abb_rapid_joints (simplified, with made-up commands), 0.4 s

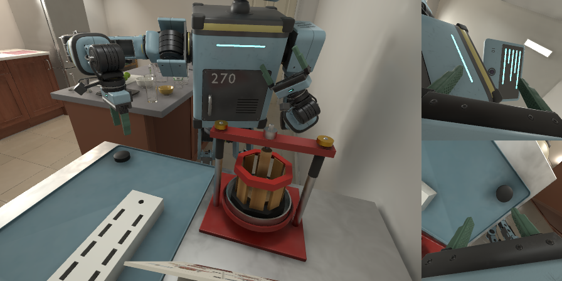R joints 138 93 -126 136 89 -91 95, 279 -397 1032, 0 0 -100, -79 -62 0, 76. L joints -2 12 -10 140 -32 62 -137, 193 113 1234, -18 -58 79, 57 59 56, 110. Torso joints 501. Base. Camera 897 -156 1337, -86 7 -50, 6 100 3
T_ROB_R: MoveAbsJ [137.7,93.2,-125.8,135.6,89.2,-91.5,94.8], v10, fine, tool0;
T_ROB_R: g_MoveTo 75.7;
T_ROB_L: MoveAbsJ [-1.5,12.1,-10.0,140.4,-32.3,62.0,-136.5], v10, fine, tool0;
T_ROB_L: g_MoveTo 110.0;
Set_torso [501.0];
Set_base [0.0,0.0,0.0];

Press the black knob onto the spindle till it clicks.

T_ROB_R: MoveAbsJ [120.7,101.1,-124.1,135.2,76.5,-82.2,80.0], v300, fine, tool0;
T_ROB_L: MoveAbsJ [-1.6,12.1,-10.0,140.3,-32.2,62.0,-136.6], v10, fine, tool0;
Set_base [0.1,-0.1,0.0];
